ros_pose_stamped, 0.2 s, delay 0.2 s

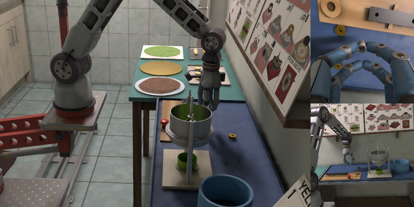R 843 -158 92, -1 0 -100, -18 98 0, 10, tips 18 -13 146, 18 13 146, -18 6 143, -18 -6 143. Camera 694 -1388 675, -3 91 -42, 100 4 2
pose: {position: {x: 0.8428, y: -0.1581, z: 0.0920}, orientation: {x: 0.088, y: -0.996, z: -0.001, w: 0.006}}
gripper: {position: 0.0096}
thumb: {thumb_x: 0.0184, thumb_y: -0.0129, thumb_z: 0.1461}
index: {index_x: 0.0184, index_y: 0.0127, index_z: 0.1458}
middle: {middle_x: -0.0184, middle_y: 0.0058, middle_z: 0.1433}
ring: {ring_x: -0.0184, ring_y: -0.0059, ring_z: 0.1433}

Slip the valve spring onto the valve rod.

pose: {position: {x: 0.8418, y: -0.2067, z: 0.1298}, orientation: {x: 0.096, y: -0.995, z: -0.002, w: 0.010}}
gripper: {position: 0.0000}
thumb: {thumb_x: 0.0184, thumb_y: -0.0022, thumb_z: 0.1418}
index: {index_x: 0.0184, index_y: -0.0016, index_z: 0.1402}
middle: {middle_x: -0.0184, middle_y: -0.0024, middle_z: 0.1394}
ring: {ring_x: -0.0184, ring_y: 0.0023, ring_z: 0.1394}
